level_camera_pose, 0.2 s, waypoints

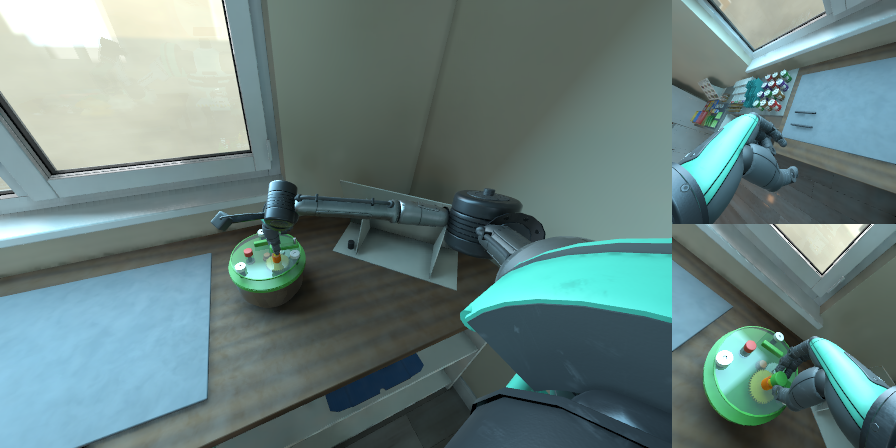R -140 418 451, -1 100 5, -37 -4 93, 16, tips 15 30 124, 24 62 125, 6 61 125, -10 43 56, -22 42 51. L -560 259 -30, 1 100 0, 91 -1 -42, 21, tips 15 -22 125, 15 -72 125, 7 -43 74, -10 -40 66, -22 -39 60. Base. Head -35 35. Camera 611, 2 61 79, 100 -3 0
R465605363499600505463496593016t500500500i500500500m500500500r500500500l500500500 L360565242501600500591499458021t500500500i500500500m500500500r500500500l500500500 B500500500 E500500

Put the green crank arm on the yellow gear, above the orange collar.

R465605363499600505463495593001t502517495i498489496m500494498l501499500 L360565242501600500591499458020
